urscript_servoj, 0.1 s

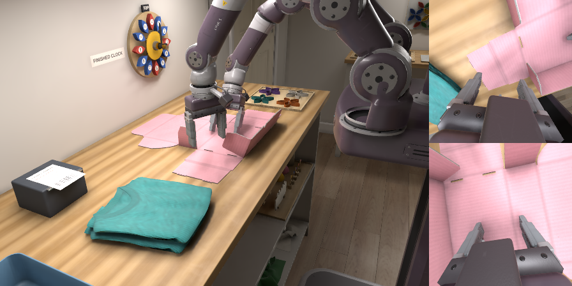R joints -6 47 28 73 48 39 -122, 512 -35 20, 1 47 -88, 100 -2 0, 80. L joints 0 36 7 104 5 32 -39, 462 179 94, 0 -4 -100, -57 -82 4, 80. Torso joints 726. Base. Camera 46 940 492, 41 -80 -43, -89 -45 -3
servoj([-0.1095, 0.8187, 0.4817, 1.2771, 0.8383, 0.6769, -2.1379]) # right
rq_move(38) # right
servoj([0.0016, 0.6366, 0.1287, 1.8170, 0.0847, 0.5618, -0.6850]) # left
rq_move(38) # left
set_torso([0.726])
set_base([0.000, 0.000, 0.0000])

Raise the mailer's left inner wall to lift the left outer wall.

servoj([-0.1156, 0.8353, 0.4952, 1.2661, 0.8655, 0.6587, -2.1634]) # right
servoj([0.0752, 0.7204, 0.1409, 1.7533, 0.1219, 0.5465, -0.4855]) # left
rq_move(11) # left
